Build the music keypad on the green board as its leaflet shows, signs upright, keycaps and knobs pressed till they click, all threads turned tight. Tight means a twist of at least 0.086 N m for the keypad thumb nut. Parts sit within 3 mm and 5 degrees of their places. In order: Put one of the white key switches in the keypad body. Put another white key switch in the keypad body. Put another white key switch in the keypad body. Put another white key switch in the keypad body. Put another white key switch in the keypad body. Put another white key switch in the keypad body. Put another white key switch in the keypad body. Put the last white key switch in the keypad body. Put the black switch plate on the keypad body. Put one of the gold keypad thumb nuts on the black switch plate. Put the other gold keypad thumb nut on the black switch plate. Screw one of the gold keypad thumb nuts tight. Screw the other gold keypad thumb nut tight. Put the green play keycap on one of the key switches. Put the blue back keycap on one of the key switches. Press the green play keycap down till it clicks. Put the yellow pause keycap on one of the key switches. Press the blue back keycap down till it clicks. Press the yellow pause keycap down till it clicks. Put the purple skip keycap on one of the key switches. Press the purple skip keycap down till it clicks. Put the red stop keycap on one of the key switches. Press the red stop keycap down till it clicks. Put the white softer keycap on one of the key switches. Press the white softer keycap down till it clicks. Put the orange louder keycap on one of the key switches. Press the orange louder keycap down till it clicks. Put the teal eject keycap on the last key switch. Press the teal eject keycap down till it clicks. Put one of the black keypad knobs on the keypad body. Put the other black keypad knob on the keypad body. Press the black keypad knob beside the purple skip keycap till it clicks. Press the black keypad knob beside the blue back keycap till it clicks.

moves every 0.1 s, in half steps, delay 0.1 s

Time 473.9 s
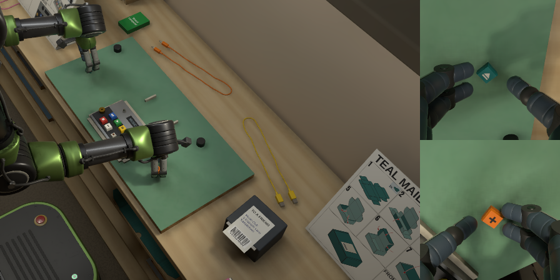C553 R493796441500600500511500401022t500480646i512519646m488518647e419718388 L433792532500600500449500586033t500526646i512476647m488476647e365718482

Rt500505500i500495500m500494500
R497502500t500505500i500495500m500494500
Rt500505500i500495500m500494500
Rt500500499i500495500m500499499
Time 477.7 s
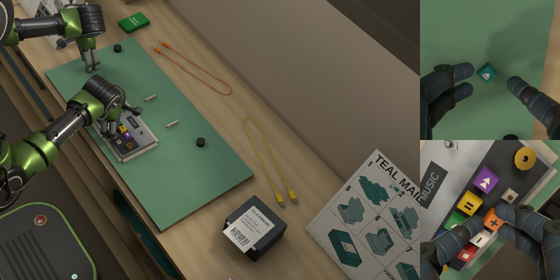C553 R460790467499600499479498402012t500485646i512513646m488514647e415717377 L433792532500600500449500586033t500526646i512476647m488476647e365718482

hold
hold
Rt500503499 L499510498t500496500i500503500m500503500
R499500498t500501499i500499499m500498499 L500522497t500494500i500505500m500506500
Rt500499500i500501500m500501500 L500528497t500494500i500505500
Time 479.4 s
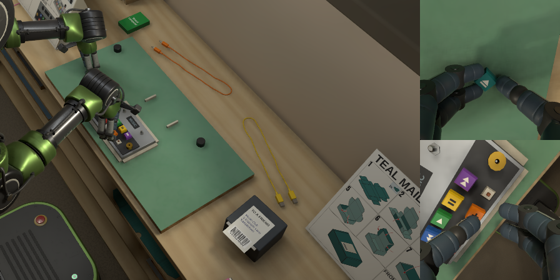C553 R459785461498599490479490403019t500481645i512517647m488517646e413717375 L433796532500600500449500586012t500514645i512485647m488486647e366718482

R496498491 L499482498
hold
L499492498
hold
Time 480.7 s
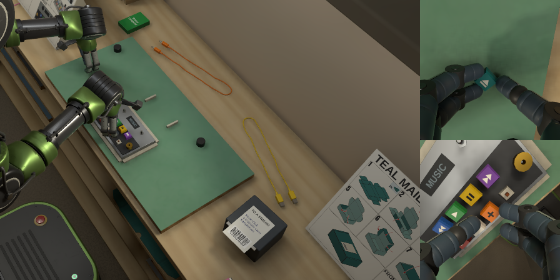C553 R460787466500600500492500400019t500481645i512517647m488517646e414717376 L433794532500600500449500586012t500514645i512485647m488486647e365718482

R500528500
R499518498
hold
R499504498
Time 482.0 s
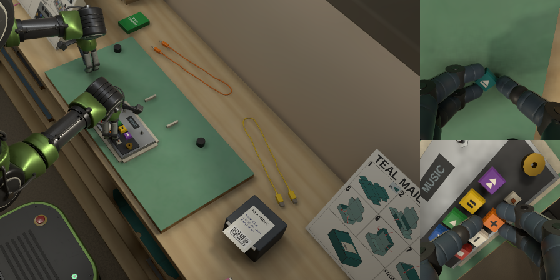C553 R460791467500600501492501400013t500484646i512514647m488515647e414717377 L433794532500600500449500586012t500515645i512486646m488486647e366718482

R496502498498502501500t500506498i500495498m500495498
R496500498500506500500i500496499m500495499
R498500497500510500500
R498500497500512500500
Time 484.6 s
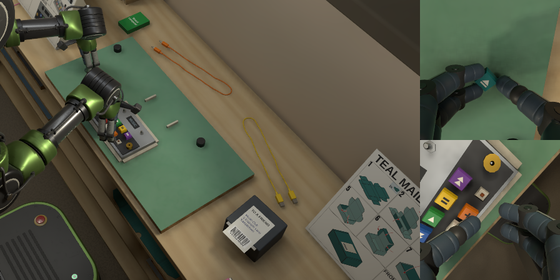C553 R459785460498599488485488402019t500482645i512517647m488518647e413717375 L433794532500600500449500586012t500515645i512486646m488486647e365718482

hold
R498504497t500491500i500509500m500508500 L497500500500514500500
R498506494t500489500i500510500m500510500 L497500500500530500500
R497510492i500509500 L499498498502556499500
R496510495 L499498498502578499500
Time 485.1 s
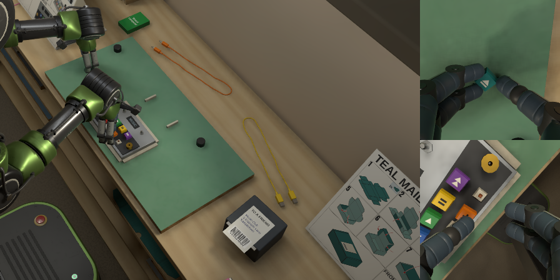C553 R459785459498599488485488402034t500473645i512525647m488525647e413717375 L433794532500600499458500591012t500515645i512486646m488486647e364718482

R498512497 L500498500502594499500
R499514498 L500498500502600499500
R500516500 L503498500502600499500
R499520498 L503498500502598499500
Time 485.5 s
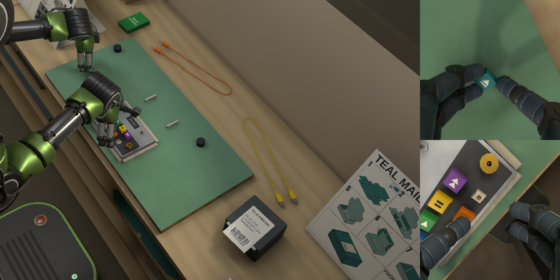C553 R459787459498599488486488402039t500472645i512528647m488527647e413717375 L433794532500600500511500599012t500515645i512486646m488486647e357718478

L503500500502582499500
Rt500497502 L501500502502560499500
R498502494 L501498502500534497500
R497488492t500496503
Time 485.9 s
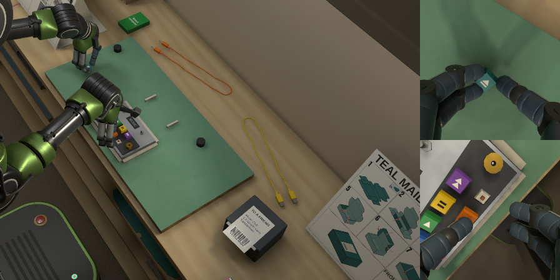C553 R459788460499599490486490402037t500474644i512528647m488528647e413717375 L434794532500600500555500584012t500515645i512486646m488486647e351718475

R498480494t500495503
R502474496
R519472498499492498500t500500499
R541474494502482499500t500502499
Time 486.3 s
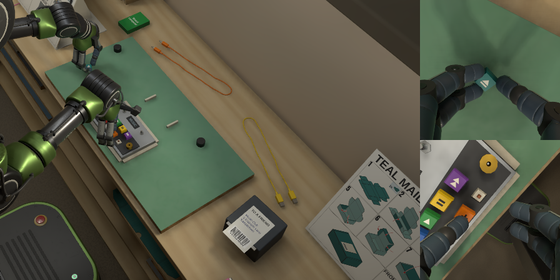C553 R460784459498599488486488402042t500469647i512528647m488528647e413717375 L434794532501600500557500582012t500515645i512486646m488486647e351718475

R578482494503464500500t500502499
R613490491506450501500
R636498491506440501500
R644500489507436500500
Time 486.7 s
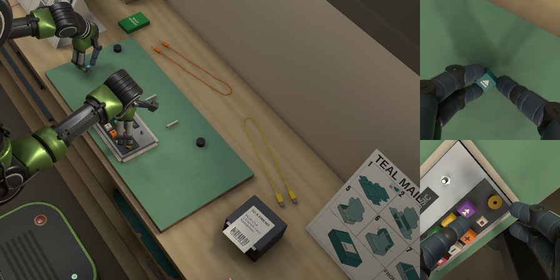C553 R476782458501600490511490401040t500471646i512528647m488528647e417718385 L434794532501600500557500582012t500515645i512486646m488486647e351718475

R647500490508434501500
R647498490508434501500
R646498488507434502500
R646498488505434504500
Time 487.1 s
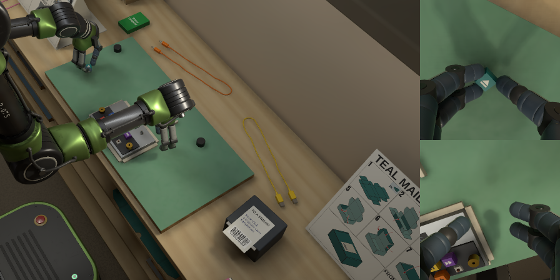C553 R501783456502600496548495412040t500471646i512528647m488528647e435717398 L434794532501600500557500582012t500515645i512486646m488486647e351718475

R646498488505434504500
R643498491505436504500
R617498493504448502500
R584496492502462503500
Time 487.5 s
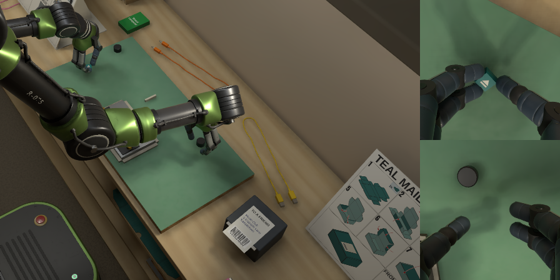C553 R523783455501600499574499433040t500471646i512528647m488528647e456711406 L434794532501600500557500582012t500515645i512486646m488486647e351718475

R544496495501478502500
R519496496
hold
hold
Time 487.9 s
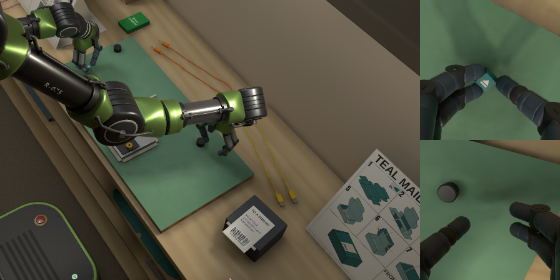C553 R532783454500600500582500443040t500471646i512528647m488528647e470702410 L434794532501600500557500582012t500515645i512486646m488486647e351718475

hold
L500500500
hold
hold
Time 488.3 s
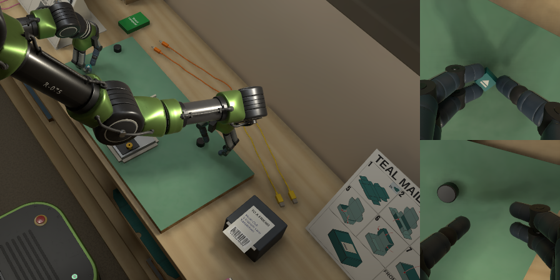C553 R532783454500600500582500443040t500471646i512528647m488528647e470702410 L434794532501600500557500582012t500515645i512486646m488486647e351718475

L499502498
L499504498
L500506500
L500506500
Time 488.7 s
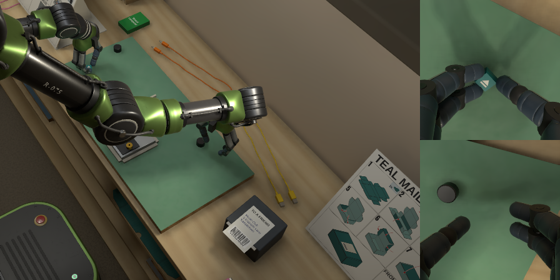C553 R532783454500600500582500443040t500471646i512528647m488528647e470702410 L434795532501600500557500582012t500515645i512486646m488486647e351718475

L500508500
L497508500
L497508500
L497508500
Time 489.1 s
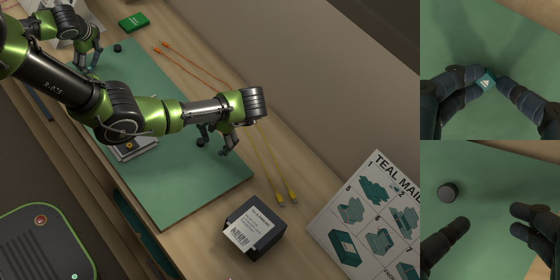C553 R532783454500600500582500443040t500471646i512528647m488528647e470702410 L434796532500600500557500582012t500515645i512486646m488486647e351718475

hold
hold
L499498498
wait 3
L497500500
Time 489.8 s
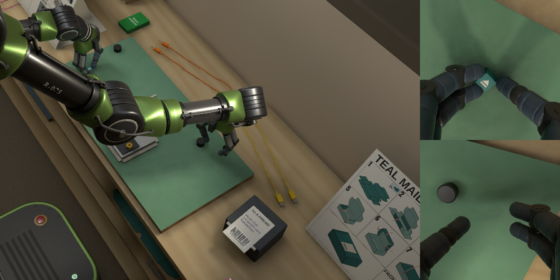C553 R532783454500600500582500443040t500471646i512528647m488528647e470702411 L434797532501600500557500582012t500515645i512486646m488486647e352718475

hold
Lt500496499
Lt500498500i500501500m500502500
Lt500501500i500499500m500499500
Lt500502500i500498500m500498500
Li500498500m500498500
Lm500498500
Lt500501500
Li500499500
Lt500501500
L500492500t500501500i500500499m500499500
L500484500i500501500
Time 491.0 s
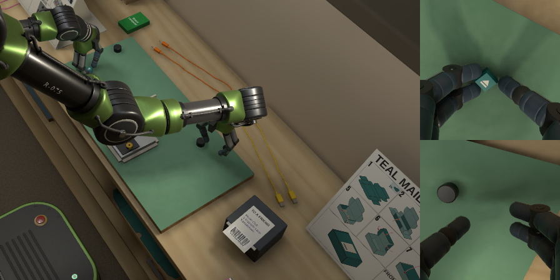C553 R532783454500600500582500443040t500471646i512528647m488528647e470702411 L434797532501600500557500582017t500517645i512483646m488484647e352718475

L500470500m500499500
L499462498i500500501
L497468500i500499500
hold
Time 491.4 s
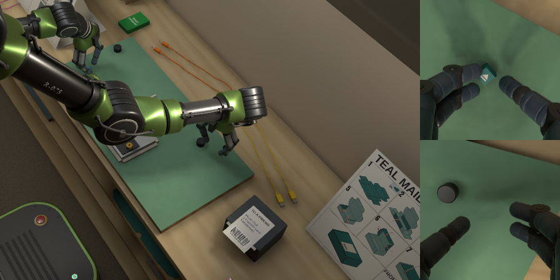C553 R532783454500600500582500443040t500471646i512528647m488528647e470702410 L434793532501600500556500583018t500518646i512484646m488483647e351718475

hold
hold
hold
L499500498500486500500t500508500i500493500m500493500
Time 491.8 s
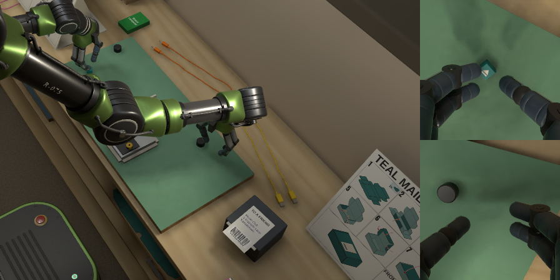C553 R532783454500600500582500443040t500471646i512528647m488528647e470702410 L434791532501600500557500582018t500518646i512483646m488482647e350718475

L499500498500468500500
L496502498500440500500t500506500
L496502498501416502500
L494502499501400502500
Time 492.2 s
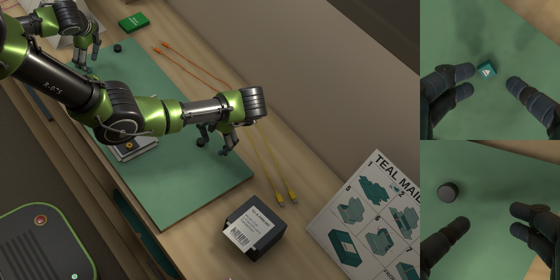C553 R532783454500600500582500443040t500471646i512528647m488528647e470702410 L434791532500600500537500593032t500525646i512476646m488476647e352718476

L497502500501394502500
L496502501501392502500
L496502501500390500500
L497500500500390500500
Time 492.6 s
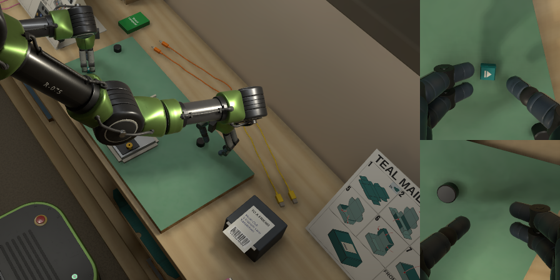C553 R532783454500600500582500443040t500471646i512528647m488528647e470702410 L433792532500600500476500597033t500526646i512476646m488476647e359718479

L496500498501394502500
L496500498501412502500
L494500499500436503500
L496500501498464501500
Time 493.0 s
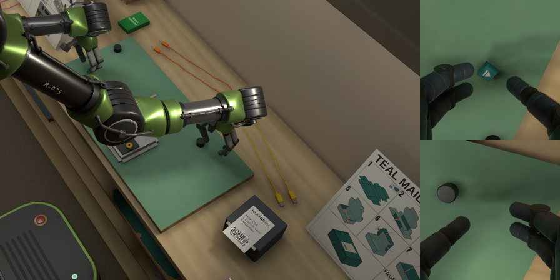C553 R532783454500600500582500443040t500471646i512528647m488528647e470702410 L433792532500600501427500568033t500526646i512476646m488476647e368718484

hold
L497500500500494500500
hold
hold
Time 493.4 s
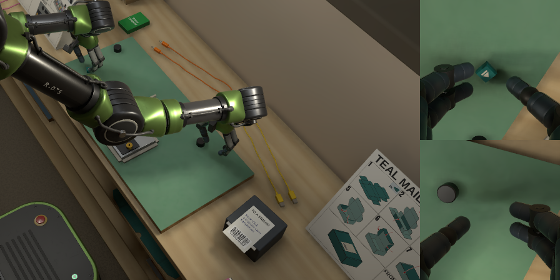C553 R532783454500600500582500443040t500471646i512528647m488528647e470702410 L433792532500600500419499559033t500526646i512476646m488476647e371717485

hold
L500510497t500495500i500504500m500506500
L500522497499502498500
L500526497t500495500i500504500m500506500
L499524498t500495500i500504500m500506500
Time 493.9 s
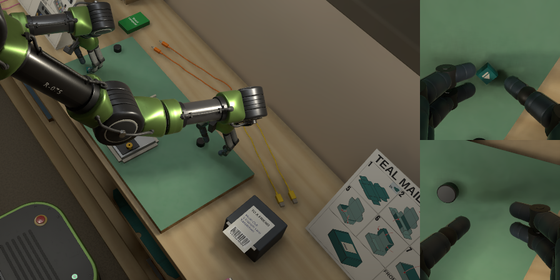C553 R532783454500600500582500443040t500471646i512528647m488528647e470702410 L433795532500600500420500560025t500522646i512479646m488480647e371717485

Lt500495500i500504500m500506500
Lt500495500i500504500m500506500
L497502500t500495500i500504500m500506500
Lt500499500i500504501m500501500
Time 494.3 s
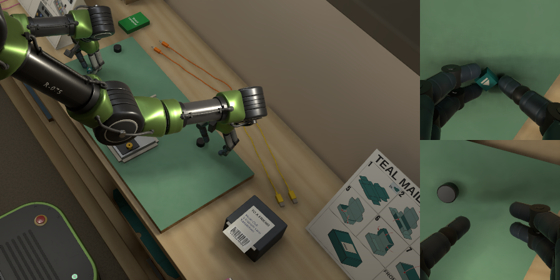C553 R532783454500600500582500443040t500471646i512528647m488528647e470702410 L433797532500600500420500560016t500517646i512483646m488485647e372717485

Li500504500m500501499
Lt500498499i500501500m500503499
Lt500494498i500502498m500505498
L497502500t500493498i500503498m500506498
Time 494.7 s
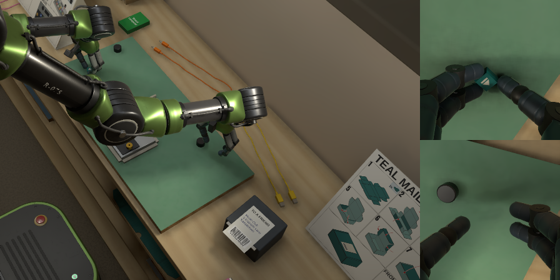C553 R532783454500600500582500443040t500471646i512528647m488528647e470702410 L433797531500600500420500560013t500516646i512485647m488486647e372717485

L497496500
L497488500
L497476500
L499464496500502500500t500496499m500505499
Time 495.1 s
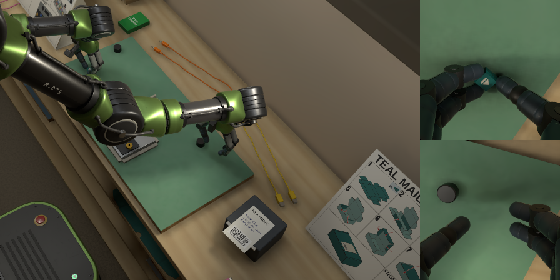C553 R532783454500600500582500443040t500471646i512528647m488528647e470702410 L433796532500600500420500560012t500515645i512485646m488487647e371717485

L507462480500508500500t500497499m500504499
L516466458500518500500
L533470420500534500500i500502500
L546472388500550500500
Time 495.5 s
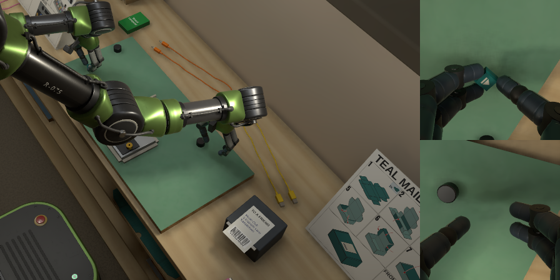C553 R532783454500600500582500443040t500471646i512528647m488528647e470702410 L435790527500600500424500565012t500515646i512485646m488487647e369717483

L557474365500558500500
L561480357500562500500t500495499i500503499
L561488354500562500500i500504499m500504499
L561494354497564500500t500496498i500505498
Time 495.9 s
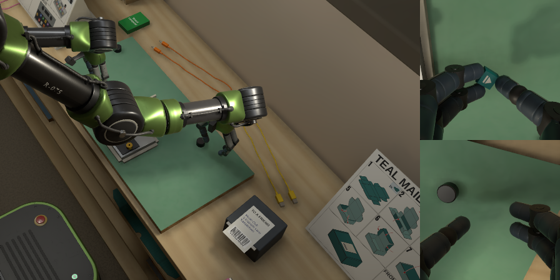C553 R532783454500600500582500443040t500471646i512528647m488528647e470702410 L443786509500600501445499584010t500514645i512485647m488489646e368718480

L559498356497564500500t500496498i500506498m500503499
L562498356497564500500m500503499
L561498354497564500500
L559500358497560500500
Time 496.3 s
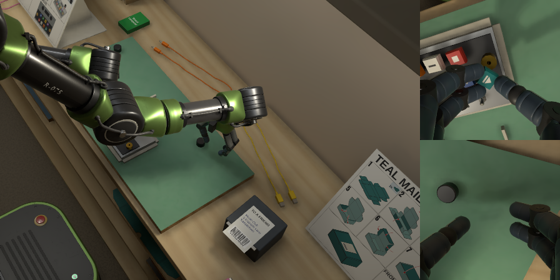C553 R532783454500600500582500443040t500471646i512528647m488528647e470702410 L454786484499600501480499598008t500513645i512486646m488489646e373717476

L548508384499550498500
L535516414499538498500
L518516451
L506508478497510500500
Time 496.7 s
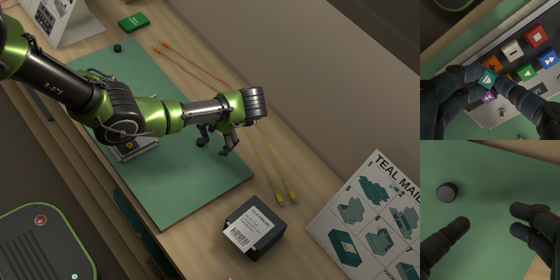C553 R532783454500600500582500443040t500471646i512528647m488528647e470702410 L463787463500600501510499599008t500513645i512486646m488489646e380715470

hold
hold
hold
hold
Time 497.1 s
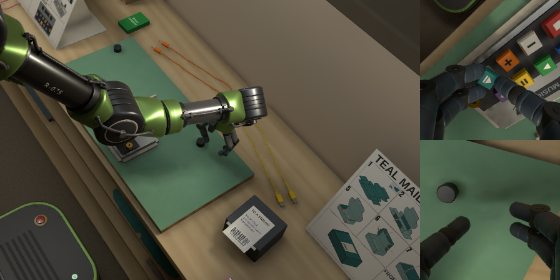C553 R532783454500600500582500443040t500471646i512528647m488528647e470702411 L464788461500600500515500599008t500513645i512486646m488489646e381715470

L499500498503506500500
L502500499507516502500
L502502499510524503500
L500502497511528504500
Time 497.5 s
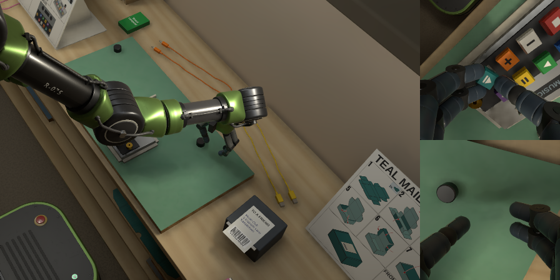C553 R532783454500600500582500443040t500471646i512528647m488528647e470702410 L464788460499600502520498598008t500513645i512486646m488489646e381715469

L500502497512530506500
L500502497512530506500
L500502497511526504500
L499504498
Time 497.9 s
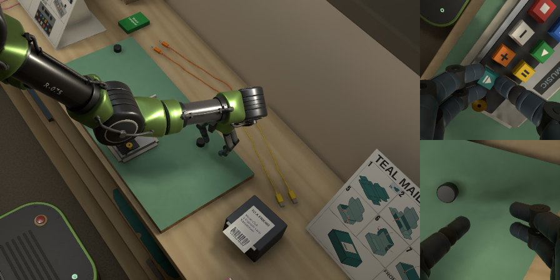C553 R532783454500600500582500443040t500471646i512528647m488528647e470702410 L465789460496600509537493593008t500513645i512486646m488489646e382714468

L497506500
L498508501
L498508501
L498506501
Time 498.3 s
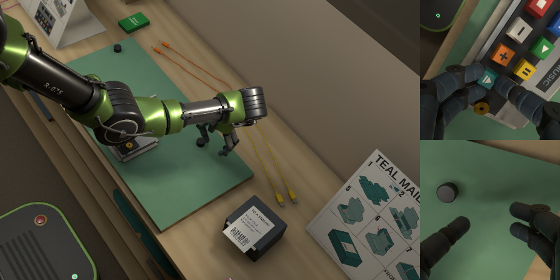C553 R532783454500600500582500443040t500471646i512528647m488528647e470702410 L465790460496599512541491591007t500512644i512486646m488489646e382714468

L497498500
Lt500498500i500507497
hold
L498498501
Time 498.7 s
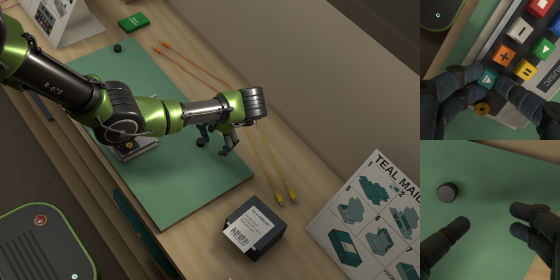C553 R532783454500600500582500443040t500471646i512528647m488528647e470702411 L465790460496599512541491591008t500513645i512486646m488490646e382714468

hold
hold
Li500504499m500501500
Lt500499500i500501500
L498498501t500501500i500499500m500499500
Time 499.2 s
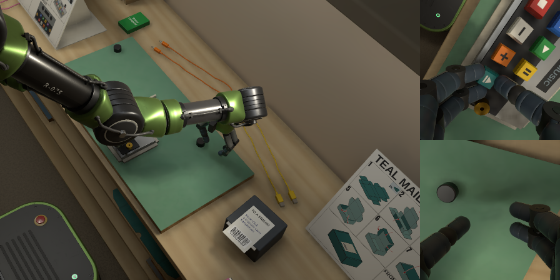C553 R532783454500600500582500443040t500471646i512528647m488528647e470702410 L465790460496599512541491591008t500513645i512486646m488490647e382714468

Lt500503500i500498500m500498500
Lt500504500i500497499m500496499
Lt500504500
Lt500504501m500498500
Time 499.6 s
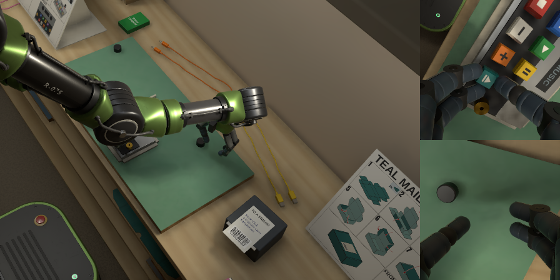C553 R532783454500600500582500443040t500471646i512528647m488528647e470702411 L465790460496599511541491591011t500514644i512483646m488487646e382714468

Lt500504501i500501500
Lt500505501
hold
L498498501t500506501
hold
L498496501t500506502
L498488501
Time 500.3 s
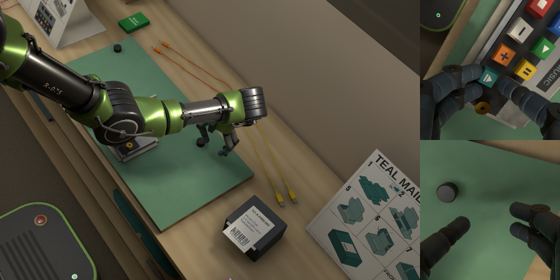C553 R532783454500600500582500443040t500471646i512528647m488528647e470702411 L465789460496599511541491591014t500516644i512484646m488486646e381714468

L498480501
L496478498
L494482495498500501500t500499500m500498500
L489486488491500502500m500497500
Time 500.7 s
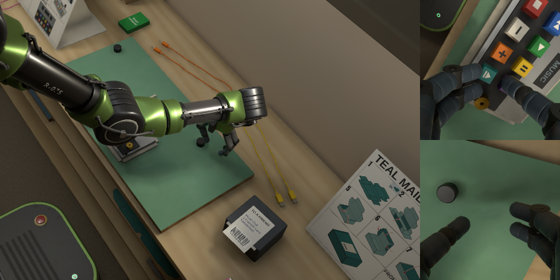C553 R532783454500600500582500443040t500471646i512528647m488528647e470702411 L465787460496599511541491591019t500521646i512484646m488486646e381715468

L488490487483500500500i500499500
L486492485477500500500
L486494485474500499500i500499501
L485494486474500502500
